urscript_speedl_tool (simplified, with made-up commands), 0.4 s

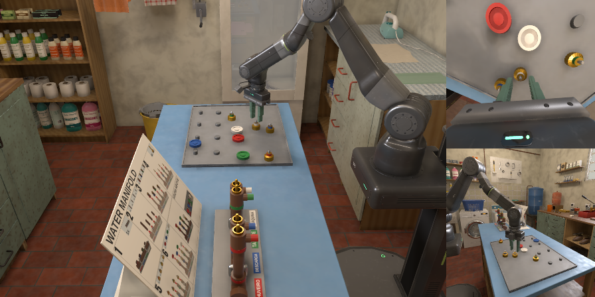R 118 729 1432, 0 100 0, -60 0 80, 34. Base. Camera 791, -1 52 85, 100 3 0

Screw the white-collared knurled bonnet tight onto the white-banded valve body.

speedl(in_tool([0.001, 0.000, 0.049, 0.00, 0.00, 0.00]), a=5)
rq_move(175)
set_base([0.000, 0.000, 0.000])
